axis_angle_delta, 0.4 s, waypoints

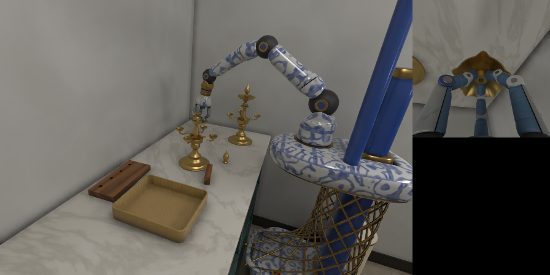R 648 -134 141, 17 -3 -99, 98 -12 17, 16, tips 0 -16 146, 13 9 146, -14 8 146. Base. Camera 203 1038 555, 30 -87 -39, -93 -35 7

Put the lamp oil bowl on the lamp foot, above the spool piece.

position: -1.2 10.9 11.6; rotation: -0.02 -0.08 1.00 10.8; gripper: 0.1; thumb: 0.0 1.9 -1.0; index: -2.2 -1.3 -1.5; middle: 2.2 -1.4 -1.5
base: 0.0 0.0 0.0
